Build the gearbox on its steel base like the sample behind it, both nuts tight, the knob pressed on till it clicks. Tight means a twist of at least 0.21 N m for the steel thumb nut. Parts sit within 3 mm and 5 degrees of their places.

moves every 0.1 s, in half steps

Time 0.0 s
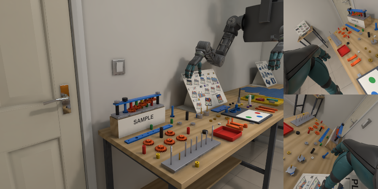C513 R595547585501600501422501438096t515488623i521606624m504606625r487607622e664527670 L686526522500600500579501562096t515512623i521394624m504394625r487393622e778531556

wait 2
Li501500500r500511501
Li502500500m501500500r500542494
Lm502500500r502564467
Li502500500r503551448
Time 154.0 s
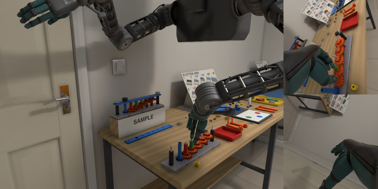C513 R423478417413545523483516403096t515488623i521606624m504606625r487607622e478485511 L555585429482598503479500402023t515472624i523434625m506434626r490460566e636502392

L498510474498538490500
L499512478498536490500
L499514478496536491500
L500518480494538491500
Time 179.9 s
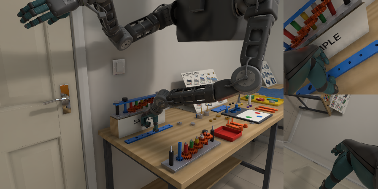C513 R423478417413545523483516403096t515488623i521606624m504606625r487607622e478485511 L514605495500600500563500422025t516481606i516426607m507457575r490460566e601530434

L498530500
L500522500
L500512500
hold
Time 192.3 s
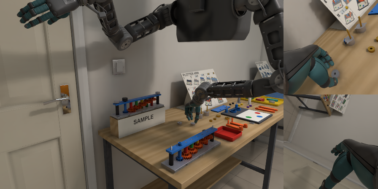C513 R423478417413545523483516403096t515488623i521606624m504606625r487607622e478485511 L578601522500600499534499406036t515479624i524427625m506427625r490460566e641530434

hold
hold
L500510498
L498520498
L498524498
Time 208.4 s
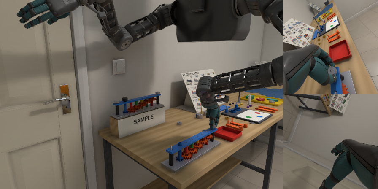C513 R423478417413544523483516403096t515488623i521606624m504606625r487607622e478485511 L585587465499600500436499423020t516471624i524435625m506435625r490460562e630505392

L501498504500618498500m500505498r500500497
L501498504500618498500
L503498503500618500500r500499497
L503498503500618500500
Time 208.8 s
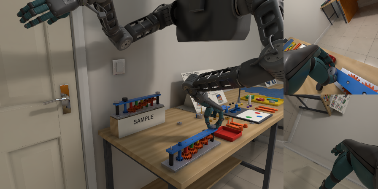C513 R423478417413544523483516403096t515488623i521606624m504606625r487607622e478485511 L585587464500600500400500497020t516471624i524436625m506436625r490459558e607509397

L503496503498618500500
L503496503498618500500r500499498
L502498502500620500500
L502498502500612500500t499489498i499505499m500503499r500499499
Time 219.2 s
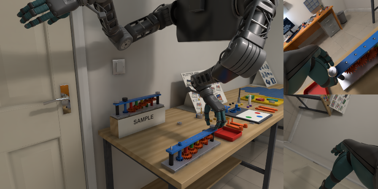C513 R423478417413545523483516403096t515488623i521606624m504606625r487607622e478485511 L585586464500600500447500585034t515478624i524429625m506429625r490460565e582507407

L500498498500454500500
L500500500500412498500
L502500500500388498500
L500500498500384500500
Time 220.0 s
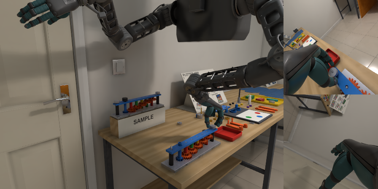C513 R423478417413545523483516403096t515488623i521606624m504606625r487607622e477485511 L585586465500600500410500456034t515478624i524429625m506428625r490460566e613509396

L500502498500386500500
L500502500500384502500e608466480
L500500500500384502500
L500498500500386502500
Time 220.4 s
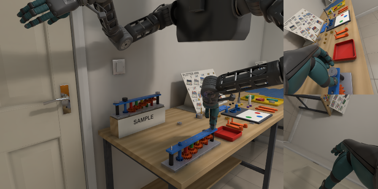C513 R423478417413545523483516403096t515488623i521606624m504606625r487607622e477485511 L585586464501600499472499404034t515478624i524429625m506428625r490460566e635503392

L500500502500386502500
L500500502500392502500
L500498502503432503500
L501498504503474503500
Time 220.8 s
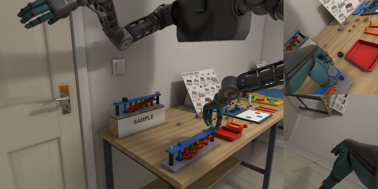C513 R423478417413545523483516403096t515488623i521606624m504606625r487607622e477485511 L585586465501600500533500406034t515478624i524429625m506428625r490460566e652496393

hold
hold
hold
hold
L498502502t500490500i500510500m500510500
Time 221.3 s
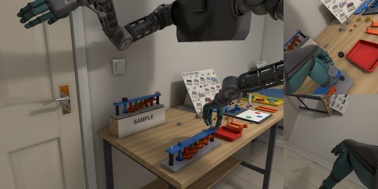C513 R423478417413545523483516403096t515488623i521606624m504606625r487607622e478485511 L585586465500600500533500406034t515478624i524429625m506429625r490460566e653495393

L498504502t500495499i500501500m500501500
L498504502t500496500i500503500m500503500
L500502502500508500500i500501500
L500502502498546500500t500493499i500505499m500505499r500500499
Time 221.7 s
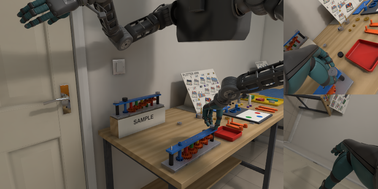C513 R423478417413545523483516403096t515488623i521606624m504606625r487607622e477485511 L585586465500600500528500404025t515474625i524434625m506433625r490460566e652496394

L498502500498588500500t501487497i499507498m500507498r500500497
L496500501500612500500t501485496i499507498m500507498
L498498502502618500500r500500497
L499498504502618498500t499487496i499507498r500500497
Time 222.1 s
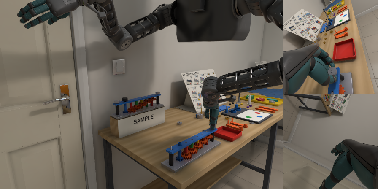C513 R423478417413545523483516403096t515488623i521606624m504606625r487607622e478485511 L585587465499600500453500412020t517471624i524436625m506436625r490460562e635503392

L499498504500618498500
L499498504500618500500r500500497
L501498504500618500500r500499497
L501498504500618500500
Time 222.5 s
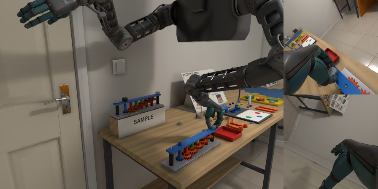C513 R423478417413544523483516403096t515488623i521606624m504606625r487607622e478485511 L585587465499600500403500476020t517471624i524436625m506436625r490459558e613509396

L501498504500618500500e393506534
L501498504498618500500t498487496r500499498
L501498504498618500500
L501496504500618500500
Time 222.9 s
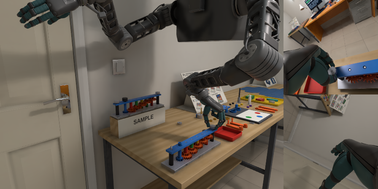C513 R423478417413545523483516403096t515488623i521606624m504606625r487607622e478485511 L585587464500600500418500557020t516471624i524435625m506436625r490458556e592509402

L500496502500610500500t498491498i499506499m500504499r500499500
L500498502500570500500t500497500i500502500m500502500r500500501
L500498502500528500500t501501500i500499500m500499500
Lt501504500i500497500m500497500
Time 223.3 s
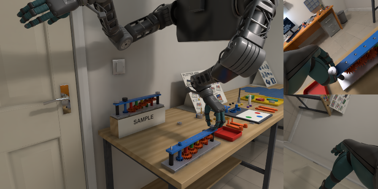C513 R423478417413545523483516403096t515488623i521606624m504606625r487607622e478485511 L585587464500600500448500585023t517472624i524434625m506435625r490458557e582507407

L500498502t500505499i500496499m500496499
Lt500504500
Lt499502500i500498500m500497500r500501501
Lt499501500r500501505
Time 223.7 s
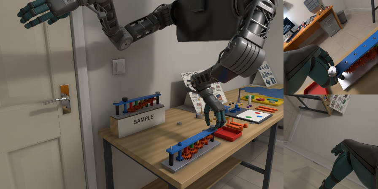C513 R423478417413545523483516403096t515488623i521606624m504606625r487607622e478485511 L585586465500600500448500585031t516476624i524430625m506431625r490459558e582507407

Li500499501m500498501r500501506
L500498498t499501500r500501506
L500496498500492500500m500499500r500500504
L500496498500454500500
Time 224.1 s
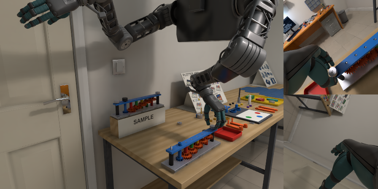C513 R423478417413545523483516403096t515488623i521606624m504606625r487607622e478485511 L585586464500600500443500582033t515477624i524429626m506429625r490460565e582507407

L500500500500412498500r500500502
L500500498500388498500
L500500498500384500500
L500500498500384500500
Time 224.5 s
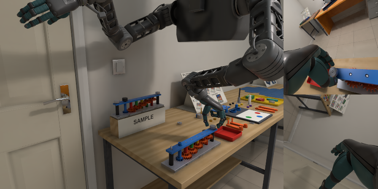C513 R423478417413545523483516403096t515488623i521606624m504606625r487607622e477485511 L585586464500600500402500518033t515477624i524429626m506429625r490460566e597509400

L500502500500384500500
L500500500500384500500
L500500500500386500500
L500500498502386500500
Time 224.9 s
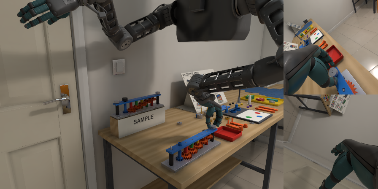C513 R423478417413545523483516403096t515488623i521606624m504606625r487607622e477485511 L585586465501600499421500439033t515477624i524429626m506429625r490460566e618508394

L500500500502386502500
L500500500500384502500
L500502500500384502500
L500502500500384502500
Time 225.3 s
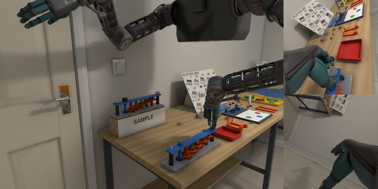C513 R423478417413545523483516403096t515488623i521606624m504606625r487607622e477485511 L585586465501600499493499400033t515477624i524429626m506429625r490460566e641501392

L502500502500394502500t500495500i499506499m500506500
L501500504502432502500t500491500m500510500
L499502506i500506500m500505500
Lt500501500i500504500m500499500
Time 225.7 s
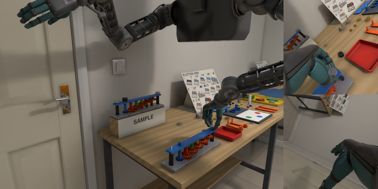C513 R423478417413545523483516403096t515488623i521606624m504606625r487607622e478485511 L585586465501600500533500406023t515473625i524434625m506435626r490460566e653496394

L498502502498508502500t500498499i500500499m500502499
L500502502498546502500t500492498i499502499m500505499r500500498
L500502502500588500500t501487497i499503499m500507498r500500497
L497500503500612500500i499504499
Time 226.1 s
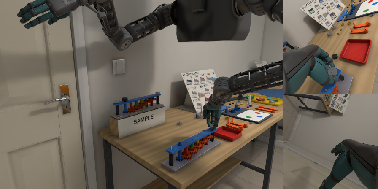C513 R423478417413545523483516403096t515488623i521606624m504606625r487607622e478485511 L585587465500600499493499400021t516471624i523434625m506437625r490460564e646499393

L499500504500618500500t500487497i499506499m500506498r500500497
L501500504500618500500t499488497m500505498r500500497e382536504
L500500502500618498500t499487497m500506498
L500498502500618498500r500500497
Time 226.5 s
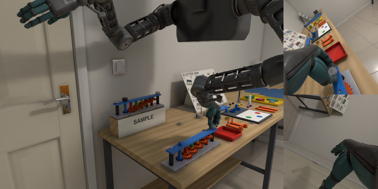C513 R423478417413544523483516403096t515488623i521606624m504606625r487607622e478485511 L585587465499600500421499438020t517471624i523435625m506437625r490460561e623506393

L501498504500618498500
L501500504500620500500t498487496r500499497
L502500502500620500500
L502498502500618500500
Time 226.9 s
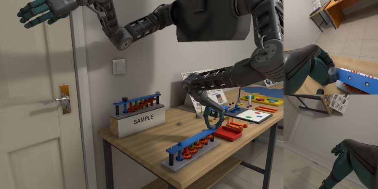C513 R423478417413544523483516403096t515488623i521606624m504606625r487607622e478485511 L585587465500600501402500518020t517471624i523435625m506437625r490459558e602510399

L500498502498618500500r499499498
L500498502498618500500
L500498502498610500500t498491497i500505498m500504498r500499499
L500498502500572500500t499497499i500502499m500502499r501500501
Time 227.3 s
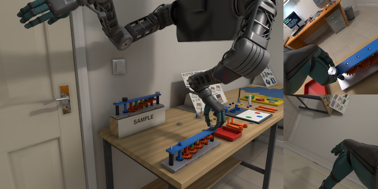C513 R423478417413545523483516403096t515488623i521606624m504606625r487607622e478485511 L585587464500600500443500582021t516471624i524434625m506436625r490458556e584508406

Lt500501500i500499500m500499500r501501501
L500498500500506500500t500504500i499497500m500498500r500501501
Lt500505500i499495500m500495500
Lt499506500i500495500m500493500r500501504
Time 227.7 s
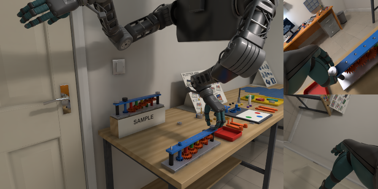C513 R423478417413545523483516403096t515488623i521606624m504606625r487607622e478485511 L585586465500600500448500585029t516475624i523430625m506432625r490459557e582507407

Lt499504500i500497500r500501506
Li501500500m500497500r500501506
Lr500500505
L500498500
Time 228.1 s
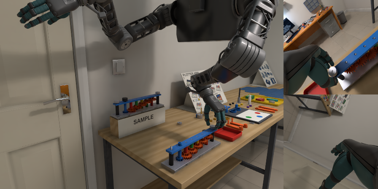C513 R423478417413545523483516403096t515488623i521606624m504606625r487607622e478485511 L585586465500600500448500585035t516478624i524429625m506428625r490460565e582507407

L500496498500492500500
L500498498500452500500r500500501
L500500500500410500500
L500500498500388498500
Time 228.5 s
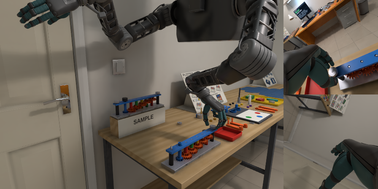C513 R423478417413545523483516403096t515488623i521606624m504606625r487607622e477485511 L585586465500600500417500556035t516478624i524429625m506428625r490460566e588509404

L500500498500384498500
L500500498500384500500
L500500500500386500500
L500500500500386500500
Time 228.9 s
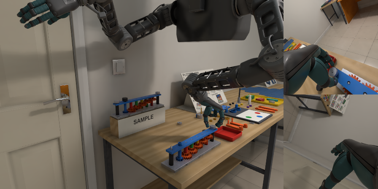C513 R423478417413545523483516403096t515488623i521606624m504606625r487607622e477485511 L585586465500600499403500476035t516478624i524429625m506428625r490460566e607509397

L500500500500384500500
L500500500500384502500
L500500500500386502500
L500502500502386502500
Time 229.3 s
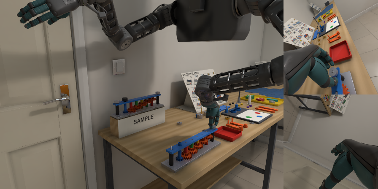C513 R423478417413545523483516403096t515488623i521606624m504606625r487607622e477485511 L585586465501600499453500412035t516478624i524429625m506428625r490460566e629505393

L500502500502384502500
L502500500500384502500
L502498502500392502500
L501498504501432504500
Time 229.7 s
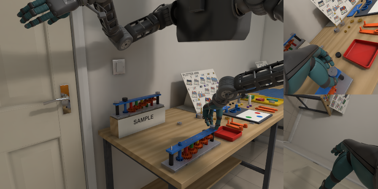C513 R423478417413545523483516403096t515488623i521606624m504606625r487607622e477485511 L585586465501600500529499404035t516478624i524429625m506428625r490460566e651497393

hold
L497498503500496502500
hold
hold
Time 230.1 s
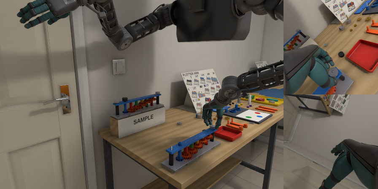C513 R423478417413545523483516403096t515488623i521606624m504606625r487607622e477485511 L585586465500600500534500406035t516478624i524429625m506428625r490460566e653496394

hold
hold
L500504500t499490500i500510500m500510500
L500508500t500497500i499502500m500502499
Lt500498501i500504500m500504500e493500497
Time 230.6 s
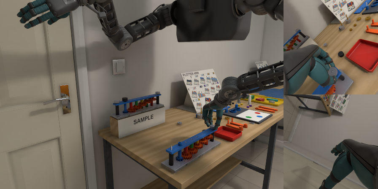C513 R423478417413545523483516403096t515488623i521606624m504606625r487607622e478485511 L585587465500600500534500406026t515474624i524434625m506433625r490460566e653496394

L500502502500508500500t500499500i500502500m500501500
L500502500500546500500t500493499i500505499m500505499r500500499
L498502500500590500500t501487497i499507498m500507498r500500497
L496498501500612500500t501486496i499507498m500507497
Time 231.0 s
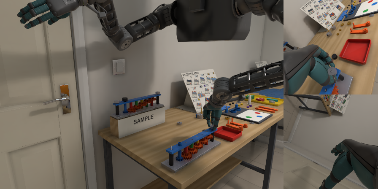C513 R423478417413545523483516403096t515488623i521606624m504606625r487607622e478485511 L585587465500600500492500400021t516472624i524436625m506436625r490460564e645499392

L498498502500618500500i499508498m500507498r500500497
L498498502500618500500r500500497
L498498502500618500500
L500498502500618500500m500505498r500500497
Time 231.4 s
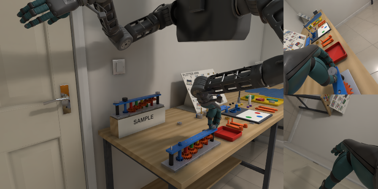C513 R423478417413545523483516403096t515488623i521606624m504606625r487607622e478485511 L585587465499600500421500439020t517472624i524437625m506437625r490460561e623506393

L500498502500618498500
L500496502498618498500t499487496r500499497
L500496502498618500500
L500496502500618500500
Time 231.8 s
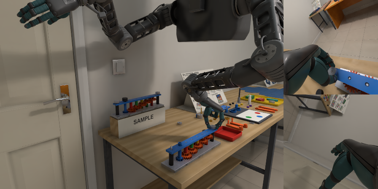C513 R423478417413545523483516403096t515488623i521606624m504606625r487607622e478485511 L585587464500600500402500518020t516472624i524437625m507437625r490459558e602510399

L500496502500618500500t498487497r499499499
L500496502500618500500
L500496502500610500500t499490498i499506499m500504499r500499499
L500496502498570500500t500497499i500502499m500501499r501500500
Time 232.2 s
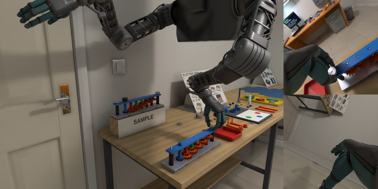C513 R423478417413544523483516403096t515488623i521606624m504606625r487607622e478485511 L585587464500600500443500582021t516472624i525436626m507436625r490458557e585508406

L501496504500528500500t500501500i500499500m500499500r501501501
L500498502500506500500t500504500i500497500m500497500
Lt500505500i500496500m500495500
Lt500506500i499494500m500493500r500501504
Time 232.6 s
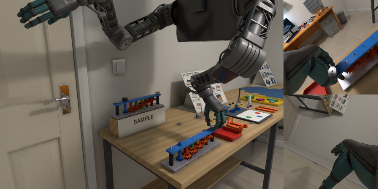C513 R423478417413545523483516403096t515488623i521606624m504606625r487607622e478485511 L585587464500600500448500585029t516476624i525432626m507432625r491459558e582507407

Lt499503500m500495500r500501506
Lt499501500i499498500m500498500
Lr499500504
L500498500r499500503
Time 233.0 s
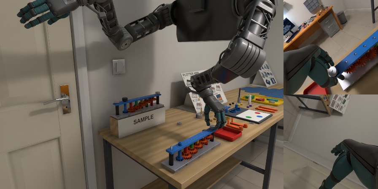C513 R423478417413545523483516403096t515488623i521606624m504606625r487607622e478485511 L585587464500600500448500585034t515478624i524429626m507429625r490460564e582507407

L500496498500492500500
L500496498500452500500
L500498498500410500500
L502500498500388500500
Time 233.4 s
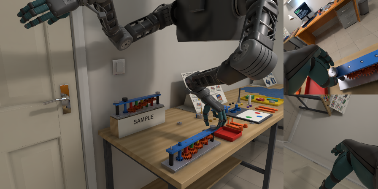C513 R423478417413545523483516403096t515488623i521606624m504606625r487607622e478485511 L585586464500600500417500556034t515478624i524429626m507429625r490460566e589509404

L500500500500386500500
L500500500500384500500
L500500500502384500500
L500500498502384500500
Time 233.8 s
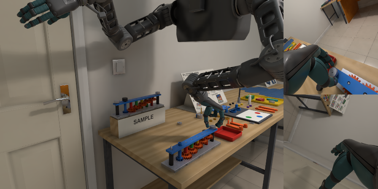C513 R423478417413545523483516403096t515488623i521606624m504606625r487607622e477485511 L585586465500600500403500476034t515478624i524429626m507429625r490460566e608509397

L500502498500386500500
L498502500500386500500e603474475
L500500502502386502500
L500500500500384502500
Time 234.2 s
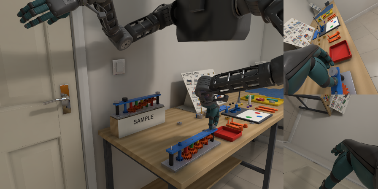C513 R423478417413545523483516403096t515488623i521606624m504606625r487607622e478485511 L585586465501600499453500412034t515478624i524429626m507429625r490460566e629505392

L502500500500384502500
L500500502500386502500
L500500502500394502500t500494500i500506500m500505500
L501500504503432503500t500490500
